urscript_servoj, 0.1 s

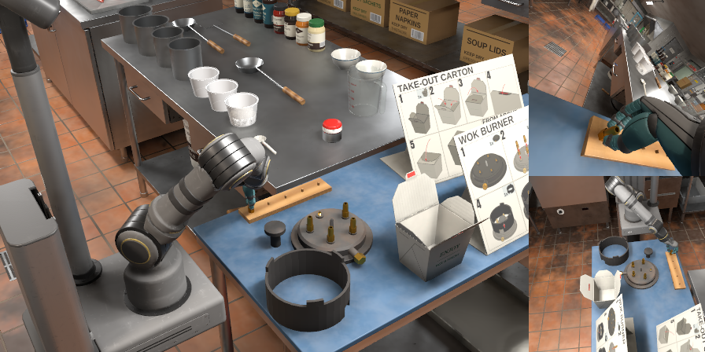R joints -132 -42 -109 125 -37 16 -21, 410 186 924, 0 0 -100, 45 89 0, 10, tips 13 27 105, 20 50 106, 6 49 106. Torso joints 576. Base. Camera -234 -1020 1906, 42 72 -55, 85 -53 -5
servoj([-2.2985, -0.7380, -1.8991, 2.1888, -0.6425, 0.2869, -0.3751])
rq_move(222)
set_thumb([0.013, 0.027, 0.105])
set_index([0.020, 0.050, 0.106])
set_middle([0.006, 0.049, 0.106])
set_torso([0.576])
set_base([0.000, 0.000, 0.0000])

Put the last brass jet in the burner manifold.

servoj([-2.2858, -0.7333, -1.8792, 2.1882, -0.6352, 0.2998, -0.3750])
rq_move(255)
set_thumb([0.014, 0.033, 0.103])
set_index([0.020, 0.048, 0.105])
set_middle([0.006, 0.045, 0.104])
